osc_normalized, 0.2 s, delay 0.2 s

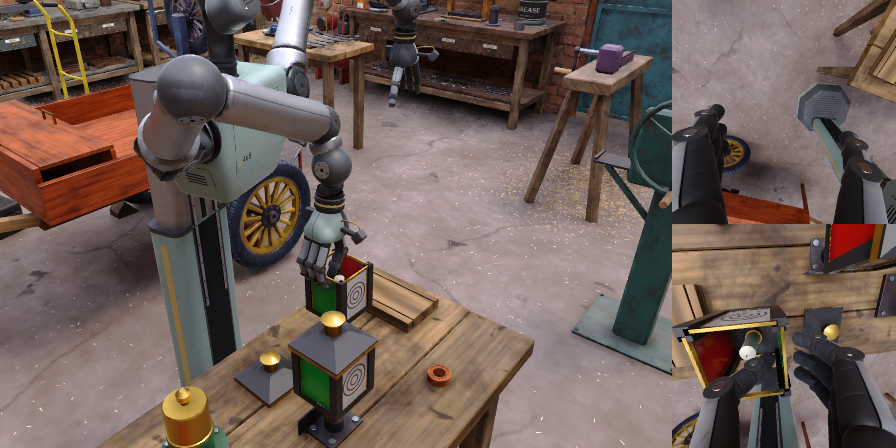R 414 -210 211, -2 -12 -99, -26 -96 12, 20, tips 0 -20 145, 23 18 147, 0 18 147, -23 18 147. L 331 452 396, 0 0 -100, 0 -100 0, 126, tips 0 76 145, 23 -74 147, 0 -74 147, -23 -74 147. Base. Camera 848 -1053 870, -38 78 -50, 90 43 -1

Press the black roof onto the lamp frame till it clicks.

[-0.103, -0.185, -0.061, 0.021, -0.001, -0.017, 0.18, 0.000, -0.036, 0.001, 0.000, 0.038, 0.000, 0.000, 0.038, 0.000, 0.000, 0.038, 0.000, -0.005, -0.002, 0.002, 0.000, 0.000, 0.000, -1.00, 0.000, 0.000, 0.000, 0.000, 0.000, 0.000, 0.000, 0.000, 0.000, 0.000, 0.000, 0.000, 0.000, 0.000, 0.000]
